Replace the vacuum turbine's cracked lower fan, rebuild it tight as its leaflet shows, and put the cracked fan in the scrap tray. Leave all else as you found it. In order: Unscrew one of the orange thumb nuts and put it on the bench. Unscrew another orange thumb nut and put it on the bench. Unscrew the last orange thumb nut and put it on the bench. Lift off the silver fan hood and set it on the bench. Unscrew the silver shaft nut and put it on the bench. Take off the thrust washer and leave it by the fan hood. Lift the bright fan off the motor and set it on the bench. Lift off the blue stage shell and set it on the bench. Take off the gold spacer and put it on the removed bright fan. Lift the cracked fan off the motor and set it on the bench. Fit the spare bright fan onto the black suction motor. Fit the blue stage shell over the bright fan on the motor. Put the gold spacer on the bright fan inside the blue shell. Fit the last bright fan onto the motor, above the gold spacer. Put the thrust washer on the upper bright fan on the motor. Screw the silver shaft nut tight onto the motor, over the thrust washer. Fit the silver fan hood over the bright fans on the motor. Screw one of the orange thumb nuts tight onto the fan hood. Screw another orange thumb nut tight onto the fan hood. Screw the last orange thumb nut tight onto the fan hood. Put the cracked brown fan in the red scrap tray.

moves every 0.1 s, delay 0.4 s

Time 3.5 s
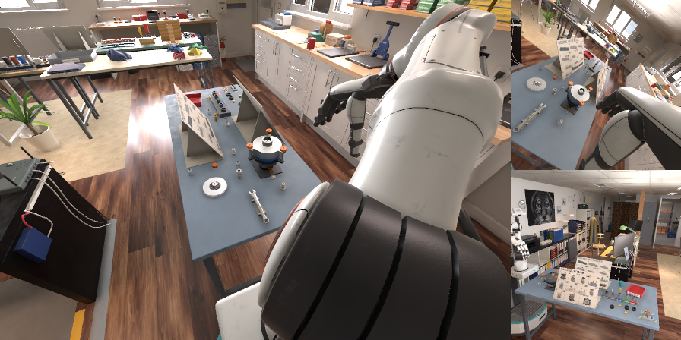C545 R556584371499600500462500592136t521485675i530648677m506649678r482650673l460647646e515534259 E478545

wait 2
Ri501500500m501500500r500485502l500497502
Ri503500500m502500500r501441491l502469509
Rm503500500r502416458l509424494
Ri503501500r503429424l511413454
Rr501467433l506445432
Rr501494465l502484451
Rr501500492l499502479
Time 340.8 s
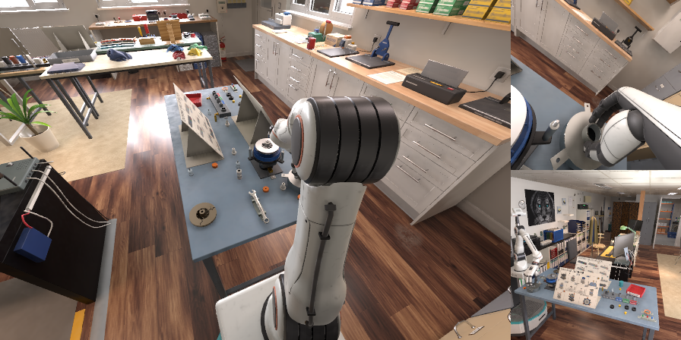C545 R551657402500600500592500539040t521534677i534594678m509595678r486557594l470555584e524536298 E478545

Rr500500496
Rt502517496r500501496l500501497
Ri498491498r500501496l500501497
R500498499
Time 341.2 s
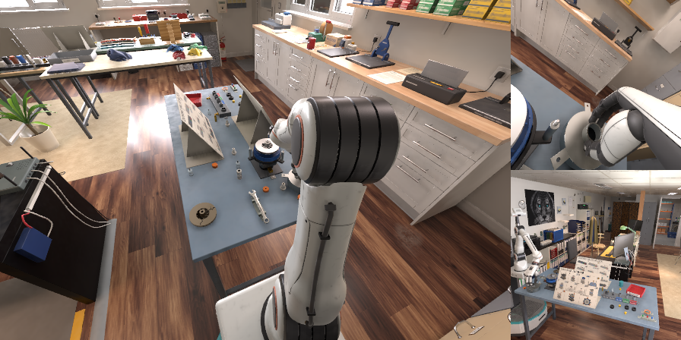C545 R551657402500600500592500539037t521536676i534594678m509596677r486557588l471556579e524536298 E478545

R500489499r499501496l500501497
R500478500
R498464501500499500500t502520495i499489497m499491497r499501497l500501498
R497455501t502523494i498488497m499490497r500502498l500501499
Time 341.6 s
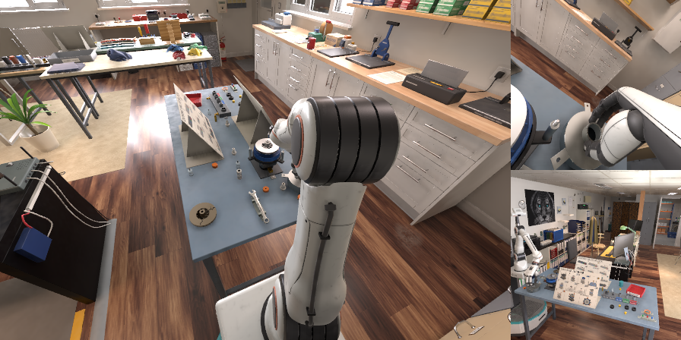C545 R551657402500600500592500539037t521536676i534594678m509596678r486558584l470558575e524536298 E478545

R496445503500498500500i498487496m499490496l500501499
R495441503t502525493i498486496m500488496r500502499
R494444503499498500500
R492452505499497500500
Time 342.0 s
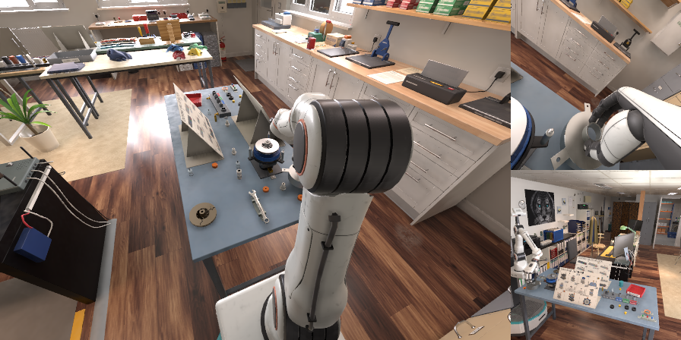C545 R550643402500600500592500540037t521537676i534594678m509596678r486559580l469559573e524535291 E478545

R489465507500495500500
R485476510500494500500
R479486514500492500500
R473492518500489500500
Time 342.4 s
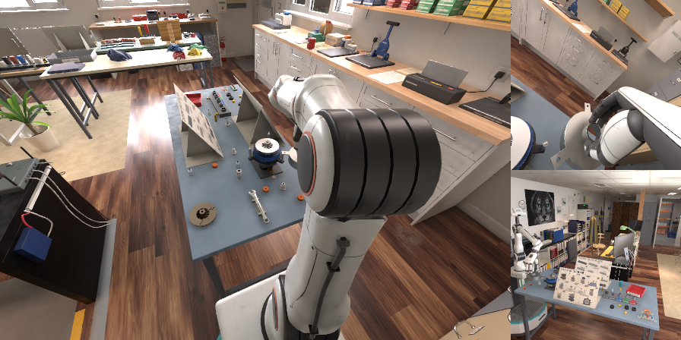C545 R548620404500600500590500543037t521537676i534594678m509595677r486560579l469560572e523533285 E478545

R465495523500486501500
R459495527500485501500
R457495529500484500500
R459496527501484500500
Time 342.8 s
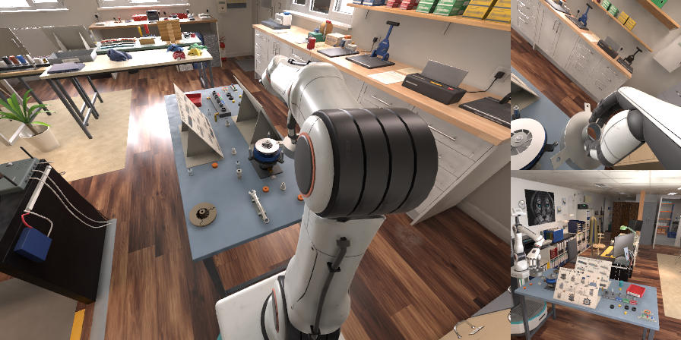C545 R538613410501600500584500554037t521537676i534594678m509595677r486560579l469560572e522534287 E478545

R465497522501486501500
R473499517501489502500
R482507512501493502500
R490516507502496501500
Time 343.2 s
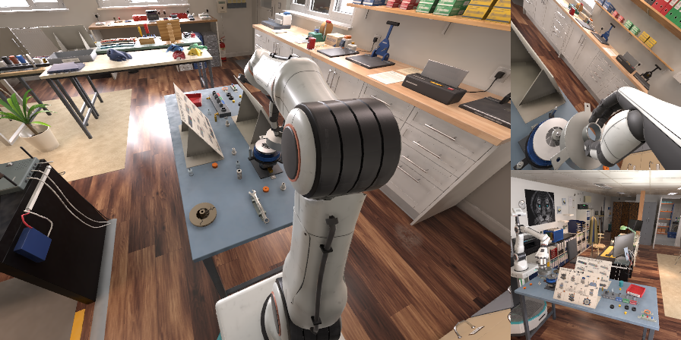C545 R520611422501600499569500572037t521537676i534594678m509595677r486560579l469560572e520536295 E478545

R496522502501498501500
R499523499501499501500
R501520499
R502517498
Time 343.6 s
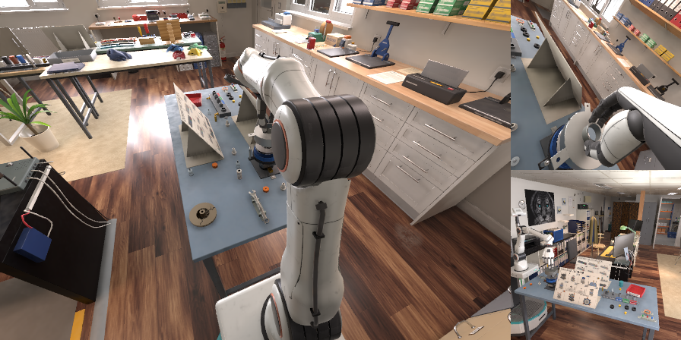C545 R511615428501600499560500580037t521537676i534594678m509595678r486560579l469560572e518537299 E478545

R501509499
hold
hold
hold
